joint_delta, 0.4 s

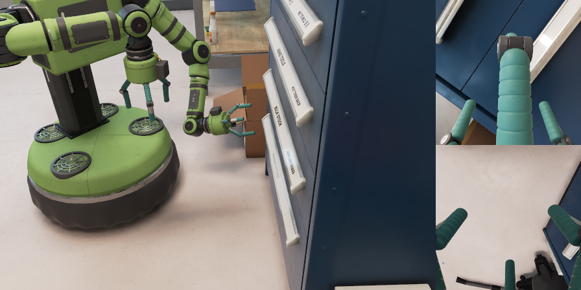R joints 101 24 -94 94 -80 90 -110, 474 -56 442, 0 0 -100, 0 100 0, 102. L joints 24 39 -90 73 -67 -100 109, 470 347 229, 86 42 31, 52 -71 -47, 102. Torso joints 262. Camera 1231 -544 929, -59 57 -57, 71 70 -4

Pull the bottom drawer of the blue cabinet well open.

R500500500499500500500500 L503477502446487493522500
